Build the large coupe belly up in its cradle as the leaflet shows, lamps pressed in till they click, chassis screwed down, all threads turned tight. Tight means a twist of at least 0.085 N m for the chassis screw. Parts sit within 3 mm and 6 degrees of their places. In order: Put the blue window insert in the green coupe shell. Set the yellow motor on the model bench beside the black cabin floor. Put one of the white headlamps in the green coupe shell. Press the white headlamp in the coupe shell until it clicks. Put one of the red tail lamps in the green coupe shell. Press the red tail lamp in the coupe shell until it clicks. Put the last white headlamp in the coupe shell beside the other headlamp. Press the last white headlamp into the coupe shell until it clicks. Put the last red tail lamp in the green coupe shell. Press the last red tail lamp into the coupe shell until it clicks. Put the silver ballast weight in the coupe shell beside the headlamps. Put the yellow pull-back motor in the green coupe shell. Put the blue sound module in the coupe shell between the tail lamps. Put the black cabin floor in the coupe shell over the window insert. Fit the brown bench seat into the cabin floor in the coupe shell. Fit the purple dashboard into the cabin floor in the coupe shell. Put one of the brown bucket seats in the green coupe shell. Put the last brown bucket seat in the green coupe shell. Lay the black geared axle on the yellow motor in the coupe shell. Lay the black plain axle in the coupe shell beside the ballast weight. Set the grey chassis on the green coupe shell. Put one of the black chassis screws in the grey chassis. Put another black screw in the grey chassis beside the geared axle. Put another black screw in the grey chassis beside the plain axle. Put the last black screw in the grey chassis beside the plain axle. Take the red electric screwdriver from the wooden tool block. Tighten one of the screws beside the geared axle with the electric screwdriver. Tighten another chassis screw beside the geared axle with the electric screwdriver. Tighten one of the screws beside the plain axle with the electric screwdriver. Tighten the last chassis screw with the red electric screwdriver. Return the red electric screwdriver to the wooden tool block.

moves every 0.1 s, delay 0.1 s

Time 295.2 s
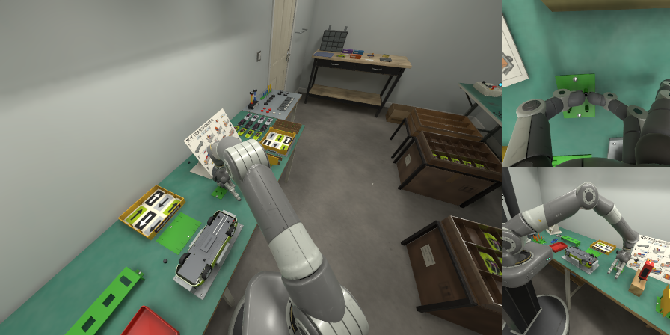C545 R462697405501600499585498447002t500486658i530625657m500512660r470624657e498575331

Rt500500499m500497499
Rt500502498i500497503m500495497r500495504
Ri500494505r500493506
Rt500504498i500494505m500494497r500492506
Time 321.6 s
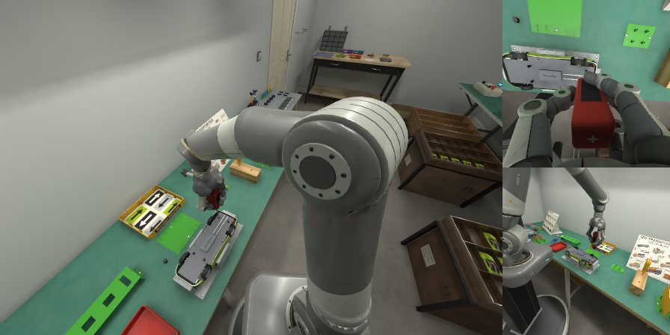C545 R463645347502600502538498592035t500474674i530504677m500532677r470505677e526530287

R501498500
R501497500500500500500
hold
hold
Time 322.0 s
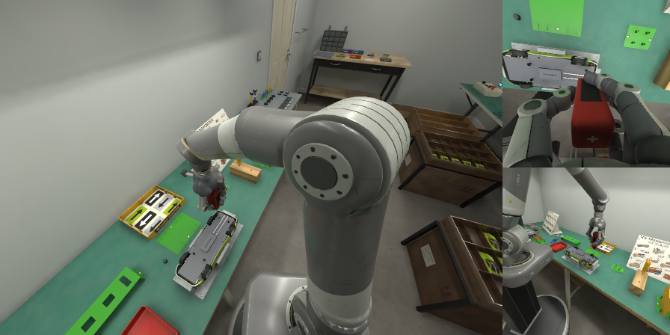C545 R463644347502600501537498593035t500473674i530504677m500532677r470505677e526530286

hold
hold
hold
R500500500
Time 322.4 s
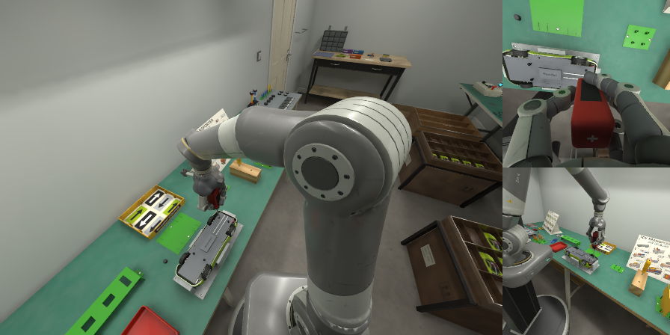C545 R463644347502600501537498593035t500473674i530504677m500532677r470505677e526530286

hold
hold
R501500500
hold
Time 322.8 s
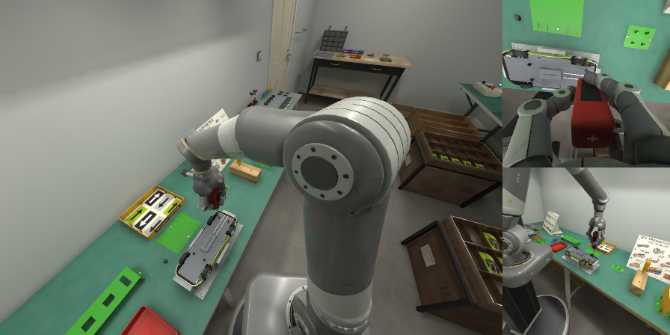C545 R463644347502600501537498593035t500473674i530504677m500532677r470505677e526530287

hold
hold
hold
hold
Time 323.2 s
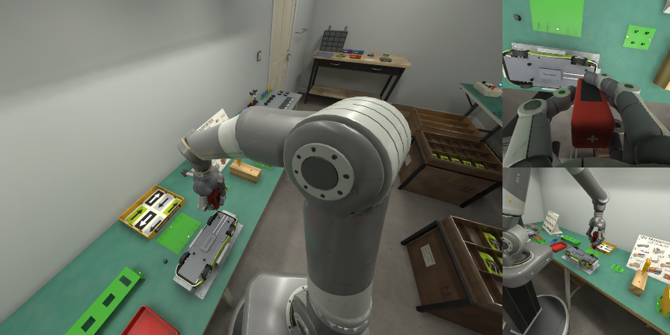C545 R463644347502600501537498593035t500473674i530504677m500532677r470505677e526530287

hold
hold
hold
hold
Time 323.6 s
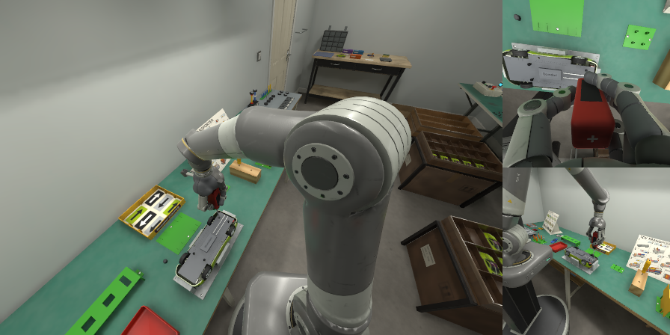C545 R463644347502600501537498593035t500473674i530504677m500532677r470505677e526530287

hold
hold
hold
hold
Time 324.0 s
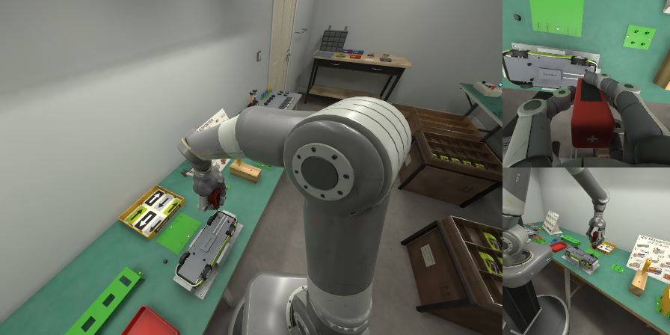C545 R463644347502600501537498593035t500473674i530504677m500532677r470505677e526530287

hold
hold
hold
hold
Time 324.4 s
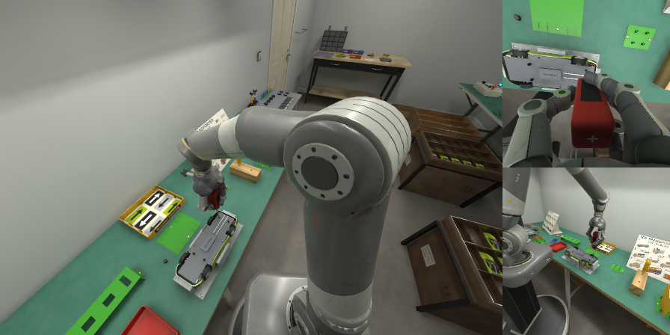C545 R463644347502600501537498593035t500473674i530504677m500532677r470505677e526530287

hold
hold
Rt500520493r500498499
hold
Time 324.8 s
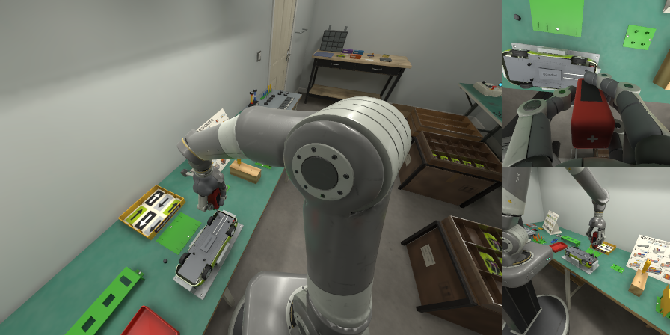C545 R463644347502600501537498593035t500473674i530504677m500532677r470505677e526530287

hold
hold
hold
hold
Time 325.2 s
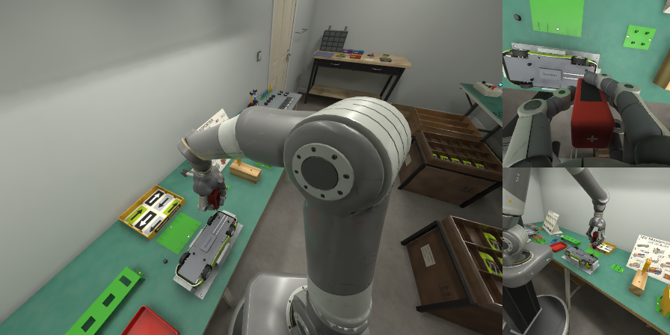C545 R463644347502600501537498593035t500473674i530504677m500532677r470505677e526530287

hold
hold
hold
hold
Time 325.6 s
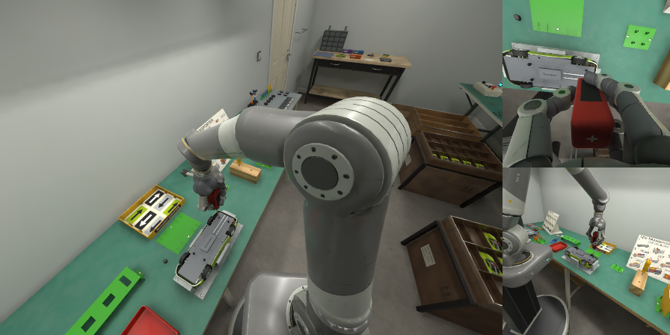C545 R463644347502600501537498593035t500473674i530504677m500532677r470505677e526530287

hold
hold
hold
hold
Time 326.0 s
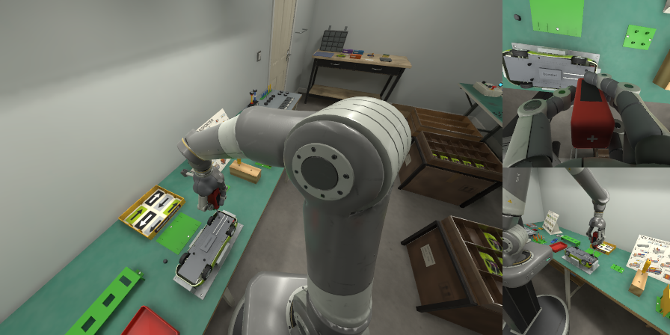C545 R463644347502600501537498593035t500473674i530504677m500532677r470505677e526530287

hold
hold
hold
hold
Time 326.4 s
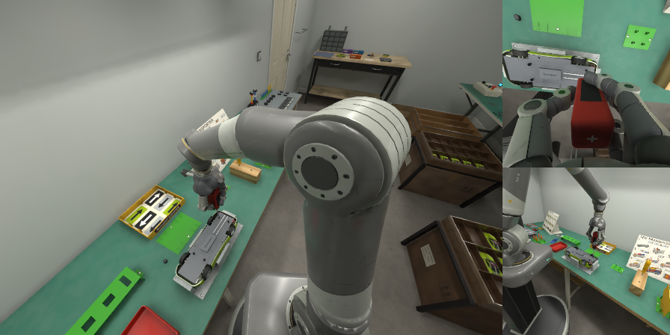C545 R463644347502600501537498593035t500473674i530504677m500532677r470505677e526530287

hold
hold
R503494499
R507488497
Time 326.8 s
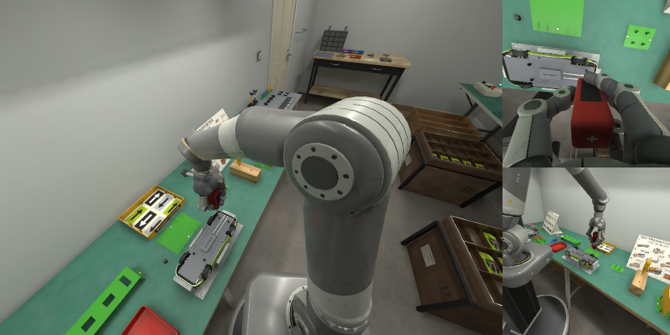C545 R464644347502600501537498593035t500473674i530504677m500532677r470505677e527529286

R516484492
R524485487500500499500
R523489487
R518494490
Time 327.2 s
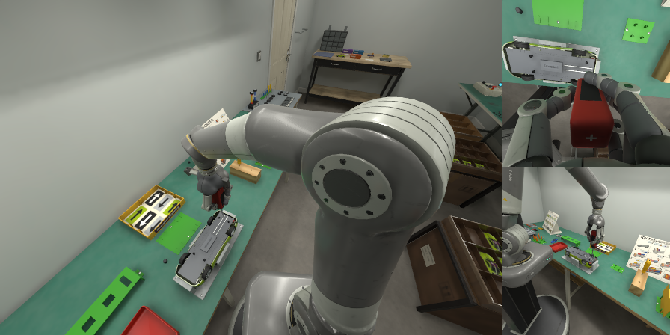C545 R471638343502600502537497593035t500473674i530504677m500532677r470504677e532526277

R509498496
R503499499
hold
hold
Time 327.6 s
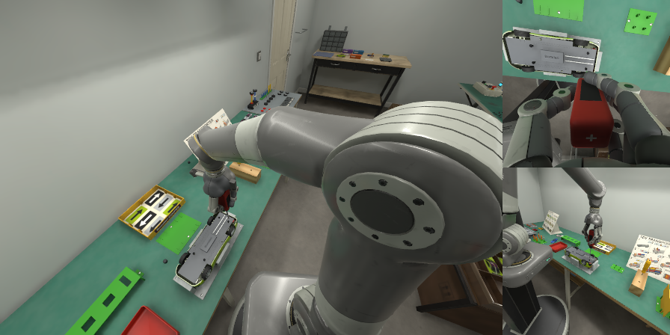C545 R475638341503600502537497593035t500473674i530504677m500532677r470504677e533526274

hold
hold
hold
R500503500500500501500
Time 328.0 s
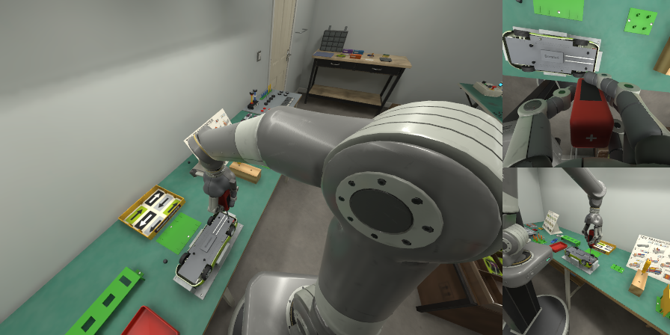C545 R475638341503600502537498593035t500473674i530504677m500532677r470504677e533526274

R500507500
R500508500500500501500
R500505499
R501502499
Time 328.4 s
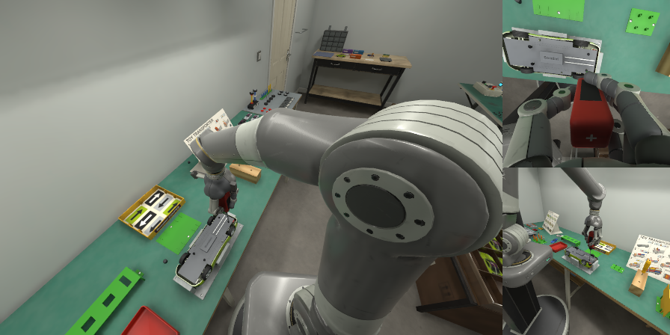C545 R475641341501600501537498593035t500473674i530504677m500532677r470504677e533526275

hold
R500499500
Ri500497498r500499500
hold
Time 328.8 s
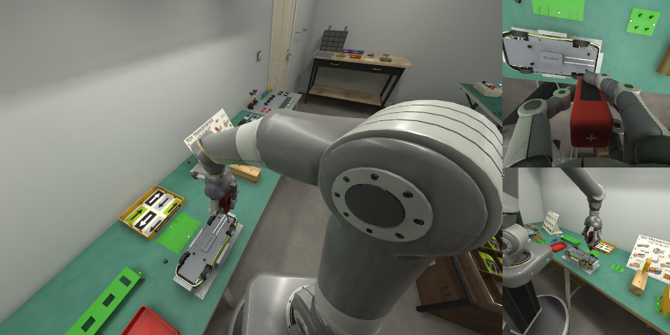C545 R475641341501600501537498593035t500473674i530504677m500532677r470505677e533526276

hold
R500500500
R500503500
R501505500
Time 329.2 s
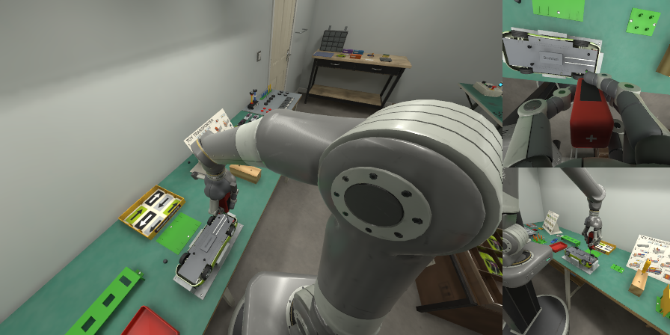C545 R475642341501600501537498593035t500473674i530504676m500532677r470505677e532526276

R501506500
R501507500
hold
R500506500
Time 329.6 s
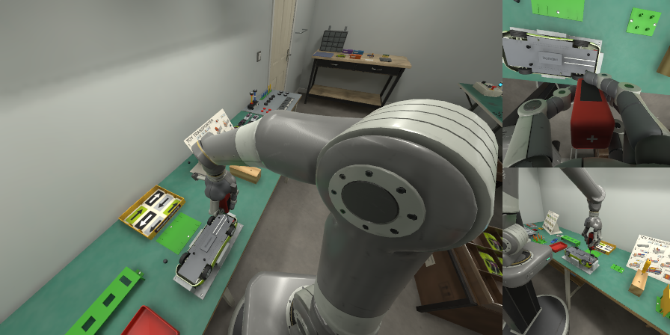C545 R475643342501600502537498593035t500473674i530504676m500532677r470505677e532526277

hold
hold
hold
R501506500
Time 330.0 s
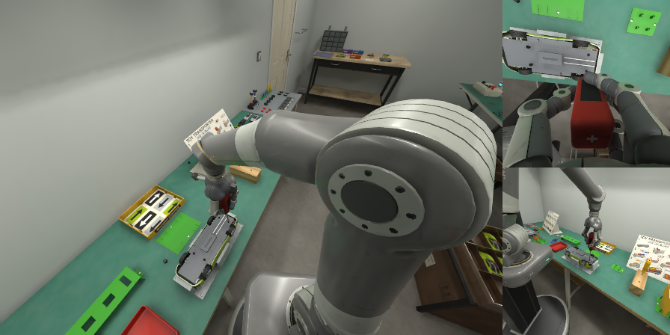C545 R475643342501600502537498593035t500473674i530504676m500532677r470505677e532526277

hold
R501506500
R500506500
hold
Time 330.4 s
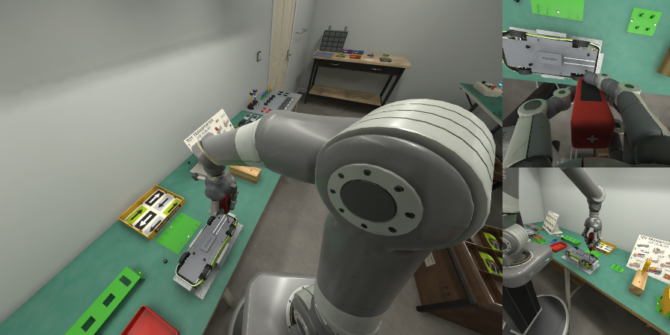C545 R475643342501600502537498593035t500473674i530504676m500532677r470505677e532526277

hold
hold
hold
R501506500i500498500m500474491
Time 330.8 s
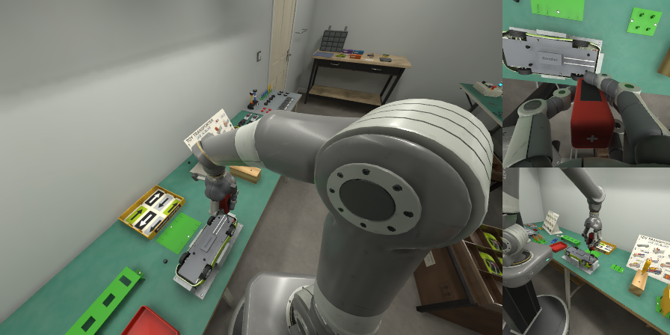C545 R475643342501600502537498593035t500473674i530504676m500532677r470505677e532526277

hold
hold
hold
R500505500
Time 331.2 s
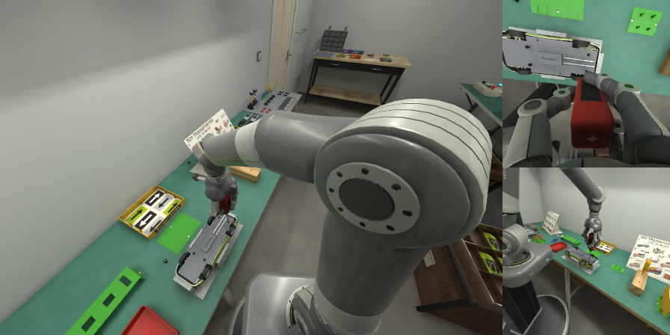C545 R475644342501600502537498593035t500473674i530504677m500532677r470505677e532526277

R500506499
hold
R501506500
hold
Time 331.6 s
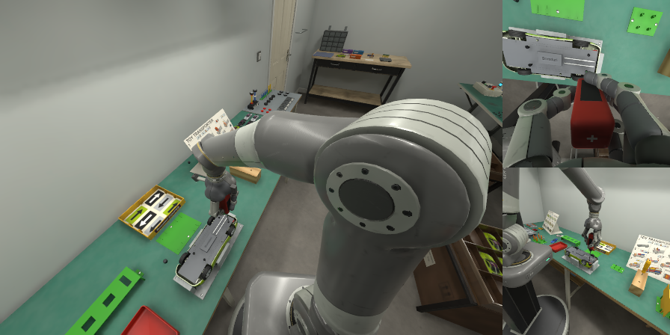C545 R475644342501600502537498593035t500473674i530504677m500532677r470505677e532526277

R501506500
hold
R500506500
R500507500
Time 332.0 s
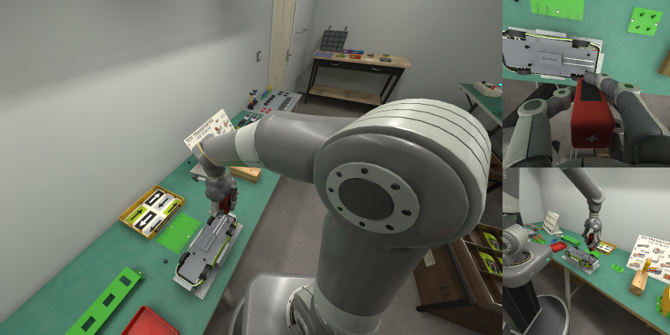C545 R475644342501600502537498593035t500473674i530504677m500532677r470505677e532526277

hold
hold
hold
hold
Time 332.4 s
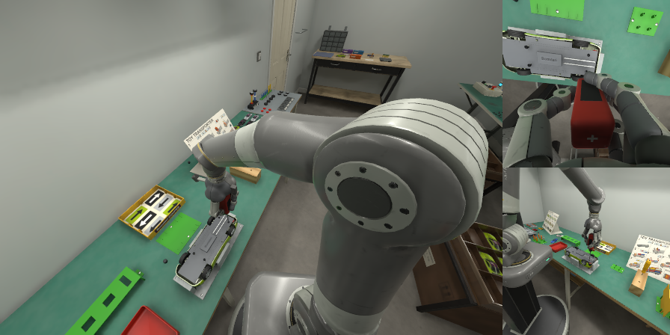C545 R475645342501600502537498593035t500473674i530504677m500532677r470505677e532526278

hold
hold
hold
R501506500
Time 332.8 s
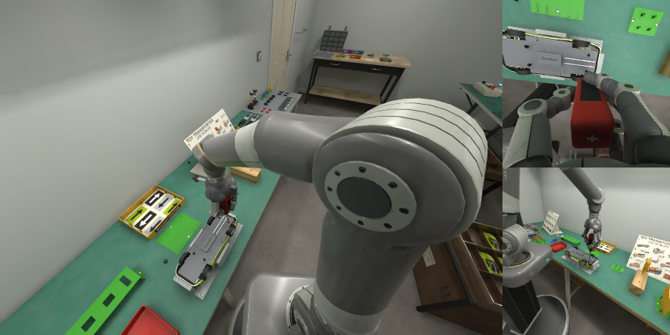C545 R475645342501600502536498593035t500473674i530504677m500532677r470505677e532526278

Rt500520494r500497499
R501507500
hold
hold
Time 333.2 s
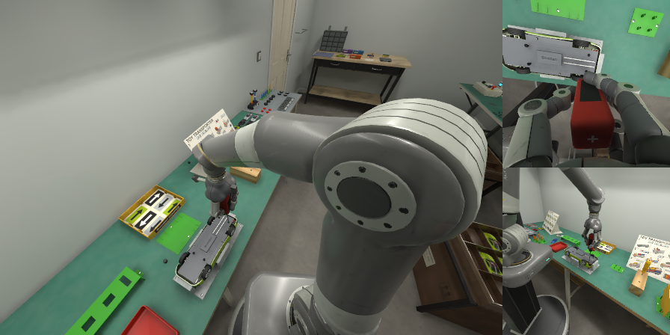C545 R475645342501600502535498594035t500474674i530504677m500532677r470505677e532526278

R501506500500500500500
R501505500500497500500
R501504500500496500500
R501503500500497500500
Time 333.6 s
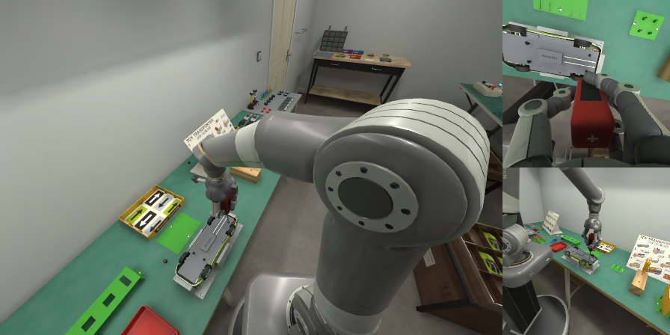C545 R475645342501600502530498595035t500474675i530504677m500532677r470504677e532526277

R501501500
R501498500500500500500
hold
hold
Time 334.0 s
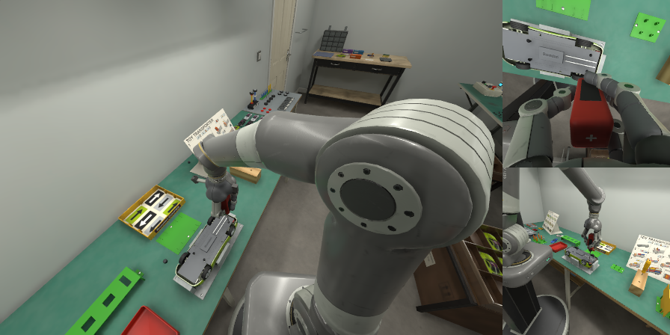C545 R475644341501600501529499596035t500473675i530504677m500532677r470504677e532526277

R499493497
R496488492
R489485478
R482486463
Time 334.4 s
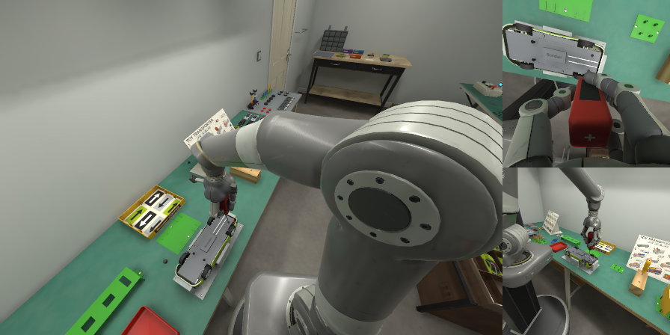C545 R473641337501600501529499596035t500473675i530505677m500532677r470504677e533525273

R475490450
R473495444
R473498444
R475499449500500500500
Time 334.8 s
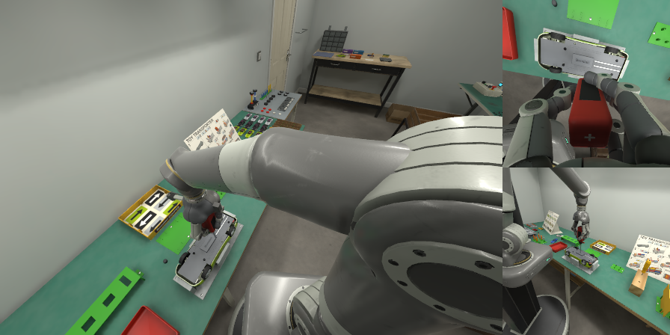C545 R461638313501600502529498596035t500473675i530504677m500532677r470504677e534524263

R481499462
R488499476
R495499489
hold
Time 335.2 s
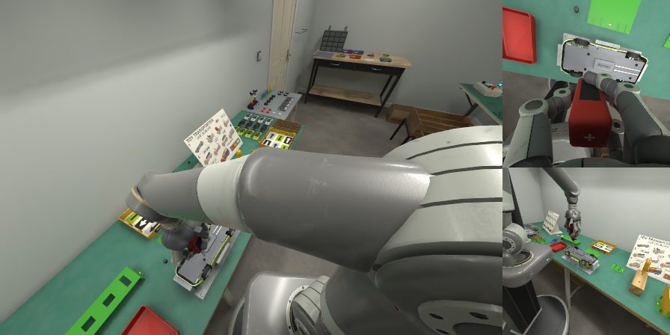C545 R455638301501600503529497596035t500473675i530504677m500532677r470504677e534524262

hold
hold
hold
hold
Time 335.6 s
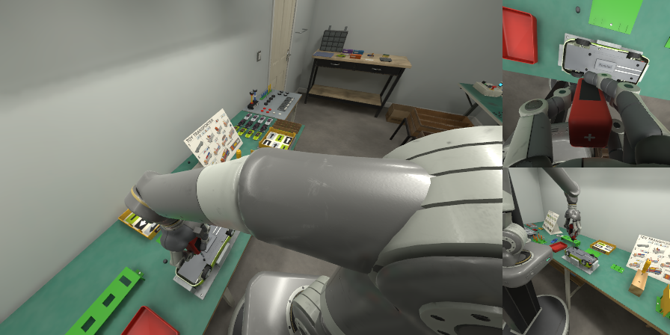C545 R455638301501600502529498596035t500473675i530504677m500532677r470504677e534524261

hold
hold
hold
R500503500499499501500
R500507501498499501500
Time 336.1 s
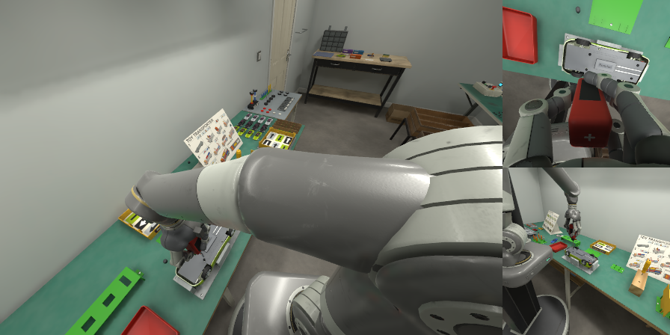C545 R455638301501600502529498596035t500473675i530504677m500532677r470504677e534524262

R500507501
R500505500
Rt500520492r500499499
hold
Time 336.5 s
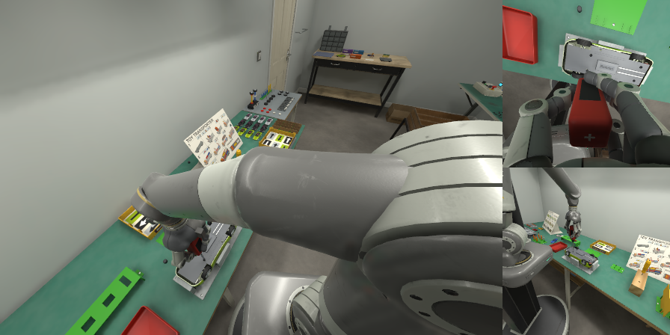C545 R455641301500600500528500596035t500473675i530504677m500532677r470504677e533524264

hold
R500501500
R500503500
R501503500
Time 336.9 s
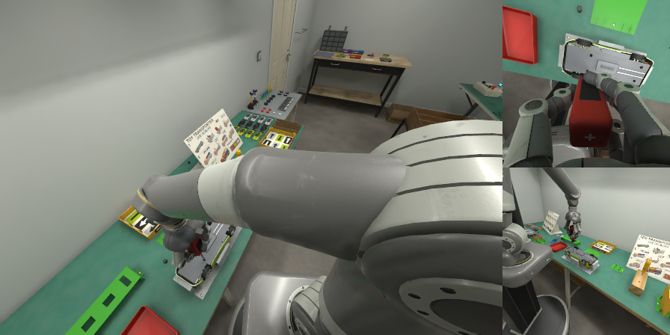C545 R455642301500600500528500596035t500474675i530505677m500532677r470505677e533524264

R501503500
R501505500
R500505500
R500506500
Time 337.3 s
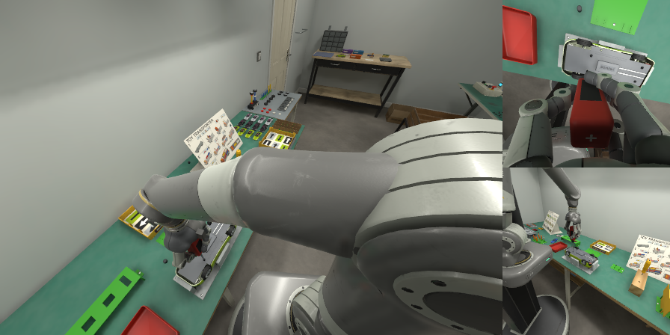C545 R455643302500600500528500596035t500474675i530505677m500533677r470505677e532525264

hold
R501505500
hold
R501505500
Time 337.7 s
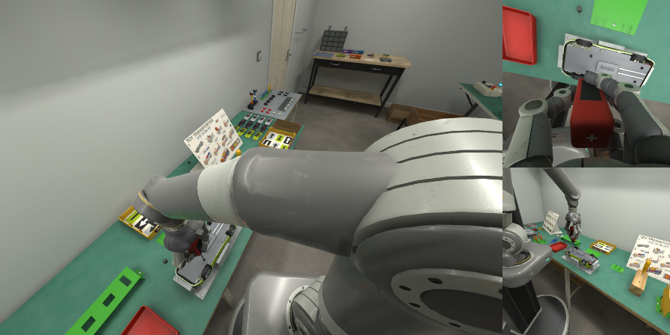C545 R455643302500600500528500596035t500474675i530505677m500533677r470505677e532525265

R501506500
hold
hold
hold
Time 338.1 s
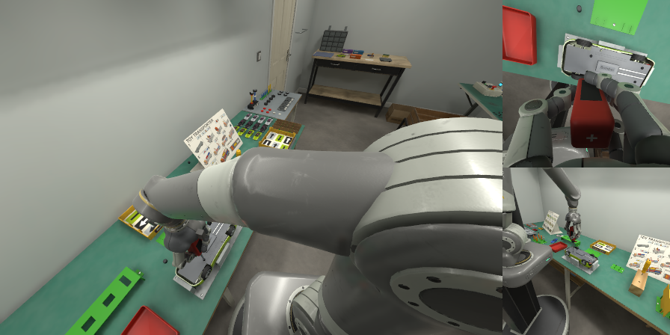C545 R455643302500600500528500596035t500474675i530505677m500533677r470505677e532525265

hold
hold
hold
R501505500
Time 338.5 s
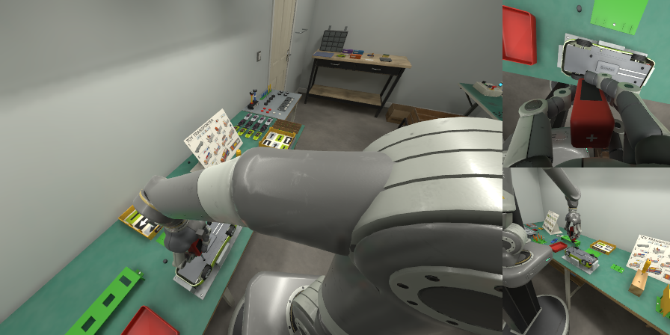C545 R455643302500600500528500596035t500474675i530505677m500533677r470505677e532525265

hold
R501506500
hold
R501505499
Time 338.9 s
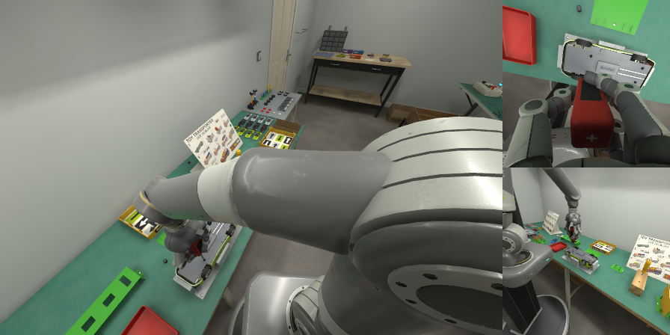C545 R455644302500600500528500596035t500474675i530505677m500533677r470505677e532525265

hold
R501505500
R501506500
Rr500499500
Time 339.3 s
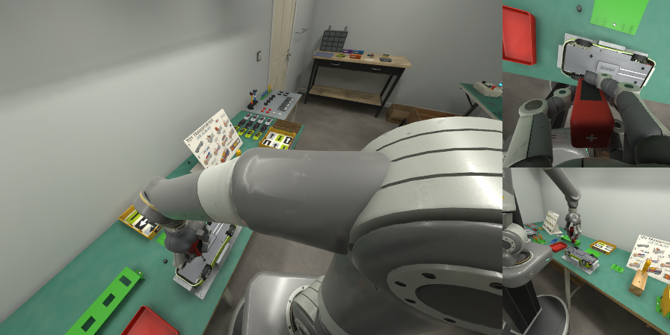C545 R455644302500600500528500596035t500474675i530505677m500533677r470505677e532525265

hold
hold
hold
R501505500
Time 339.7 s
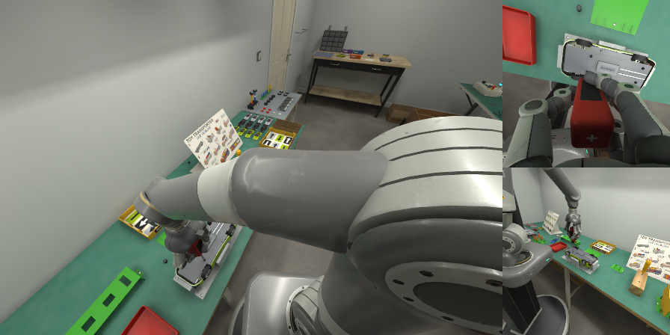C545 R455644302500600500528500596035t500474675i530505677m500533677r470505677e532525265

R501506500
hold
hold
hold
